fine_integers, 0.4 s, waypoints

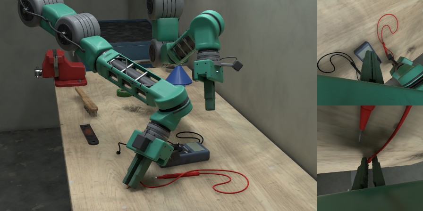R 550 -6 4, 31 -55 -77, 87 50 0, 12. L 401 252 129, 41 -6 -91, 71 -61 36, 0. Camera 1702 -193 609, -92 21 -32, 22 97 0
54992,-629,378,12580,21727,-4559,1184,40078,25244,12933,25679,12476,5160,0

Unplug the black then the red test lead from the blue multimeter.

54888,-565,577,12631,21750,-4476,3505,40078,25246,12929,25679,12477,5160,34
